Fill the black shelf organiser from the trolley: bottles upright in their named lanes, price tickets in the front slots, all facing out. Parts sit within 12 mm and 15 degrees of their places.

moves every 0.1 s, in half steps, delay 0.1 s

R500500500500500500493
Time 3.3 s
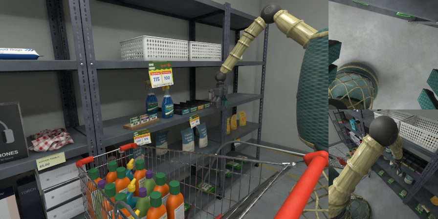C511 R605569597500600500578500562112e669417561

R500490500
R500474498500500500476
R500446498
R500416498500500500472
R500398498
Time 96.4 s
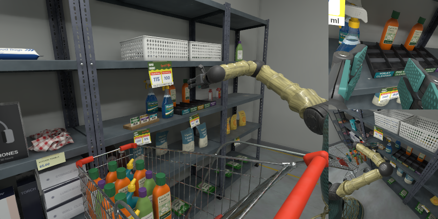C511 R546519534468526591594501533057e652498563

R454526394490498501500
R451528392488498501500e407456435
R451528392488498501500e407466433
R451530392490500501500e409470428
R453528390490500501500e410476426
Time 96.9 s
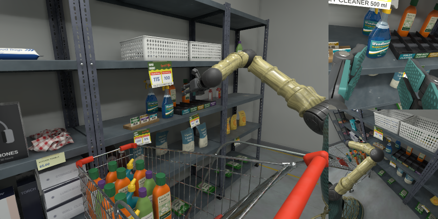C511 R533526505467534588594505534057e627483545

R451528390488498501500e414482426
R452528394488498503500e418488425
R454526398490498501500e433472412
R454526400490498501500e445464405
R456522398490498501500e441482411
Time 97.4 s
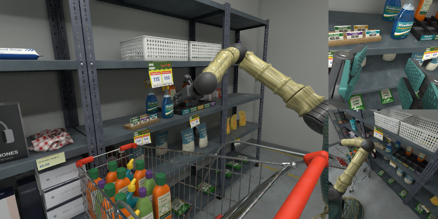C511 R521534478466541585594509533057e603476522

R456524398490498501500e447480405
R454528400490498501500e452478398
R454526394488498501497e449494405
R453526392488500501497e458490396
R452526398490500501500e464492395
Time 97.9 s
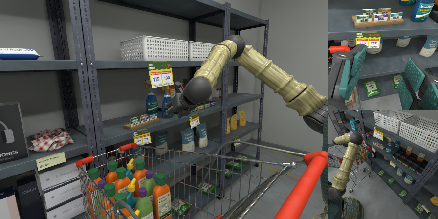C511 R507542446466550580594513532057e588471495

R454526396490498501500e459510408
R454526396490498501500e468504397
R450528394488498501500e472506394
R451526392488498501500e465526407
R452526394490498501500e460540417
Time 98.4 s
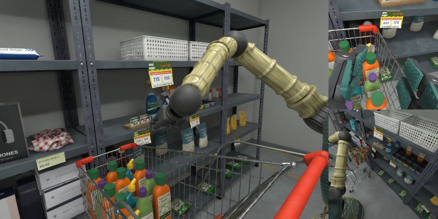C511 R494551417466557575594516530054e578472465

R450528396490498501500e460546417
R452532396490500501500e464550417
R454538396490500501500e466556417
R459554406492498501500e468562423
R466574421492498501500e471564430
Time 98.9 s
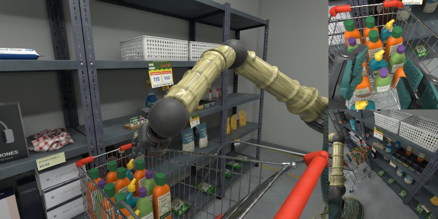C511 R481560387467564569594518528054e567486440

R476592440e473566446
R488606461498498502500e472568464
R498616480e476564476
R501616492e478560484
R503606492e481556486
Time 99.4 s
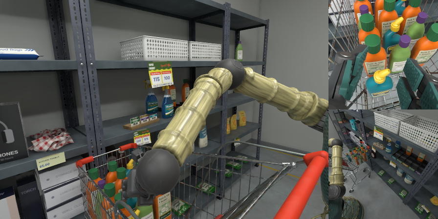C511 R476587372467567567594519528054e559505426

R505598491e483556486
R503578494
R504552498
R502526498
R502510498
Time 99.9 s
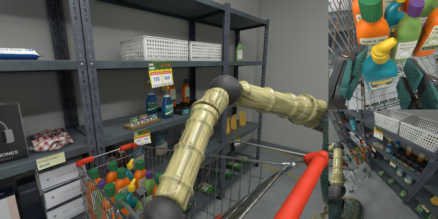C511 R477610370466566567594520528054e555518422

hold
hold
hold
hold
hold
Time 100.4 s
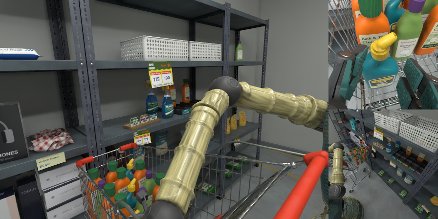C511 R477612370466567566594520528054e555519421

R500500502
hold
hold
R498500502
R493500511504500504500
R488504523513500507500
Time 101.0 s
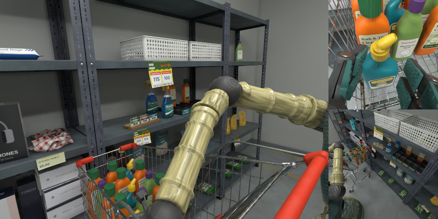C511 R477612371466566567594520528054e555519422

R481508534519500508500e499514488
R478510540521500512500e499516486
R478510542521500512500e498516484
R481508536521500510500
R485508528517500508500
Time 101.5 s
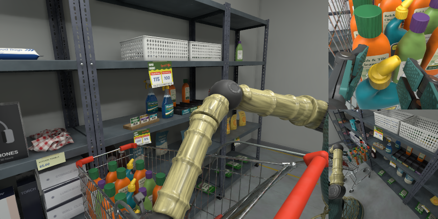C511 R472614380461552576592523531054e555522419

R490508523513500507500
R495502513
hold
R500498500
R500500500500500500460
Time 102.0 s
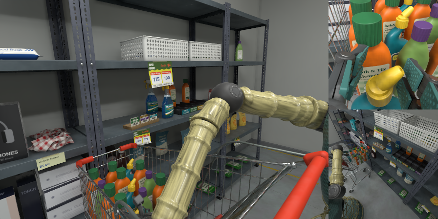C511 R469615385459542581591524534054e555524416

R500500500500500500460
R500500500500500500460
R500498500500500500468
hold
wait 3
R502482500
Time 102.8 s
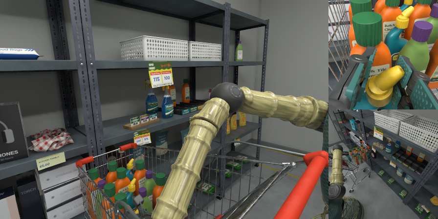C511 R469616385459542581591524534032e555524416

R502462500e503478510
R500434500e507460513
R500412500e513444513
R500388498e519432514
R502376500e524426516
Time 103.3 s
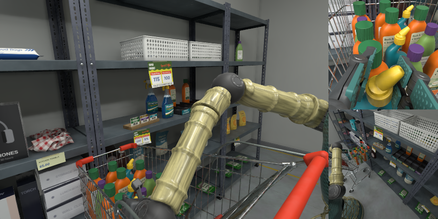C511 R469600385459542581591524534032e557515418

R500370500e528426515
R502370500e527430513
R502372500e529434511
R500370500e531438509
R500372500e531444507
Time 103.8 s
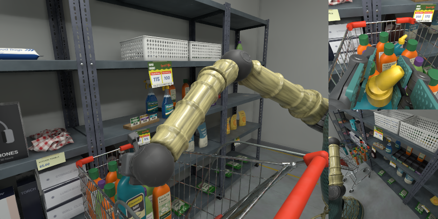C511 R469565385459542581591524534032e564496423

R500370498e531446505
R502370500e533448505
R505374508500498500500e533446511
R513386533500492500500e538436541
R524402562500488500500e546424576
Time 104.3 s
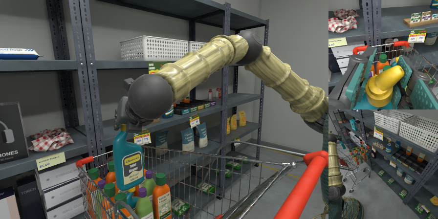C511 R470530386458542580591524535032e573481425

R535436593500482500500e551422612
R541466611500478500500e553428636
R543486616500476500500e556442645
R545494616498476498500e560454645
R547496616498476498500e564468644
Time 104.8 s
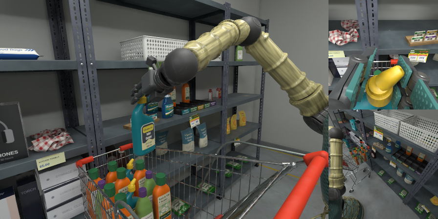C511 R480518414442541570581525553032e587461456

R545492616500478498500e568478644
R545492616500478498500e572490646
R545494616498476500500e579502647
R545494616498476500500e585514649
R545494614500476498500e588526646
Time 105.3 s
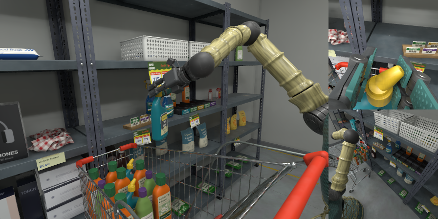C511 R491518443428542556568525569032e607456497

R545494608500476498500e590538638
R542494600500480498500e589548626
R531494575500486500500
R518496544500492500500
R508496515500496500500
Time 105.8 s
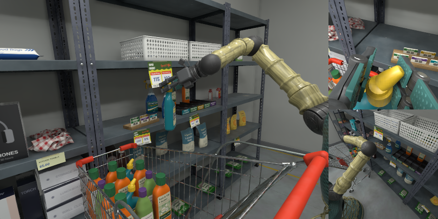C511 R503517473418542539552524582032e630467533

R502496500
hold
hold
B500500497
B500500487
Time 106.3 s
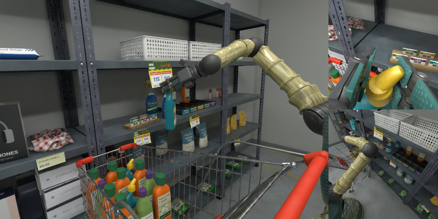C511 R503517474418542538551524582032e633468536

B500500473
R504496504 B500500460
B500500448
R504496502 B500500439
B500500432
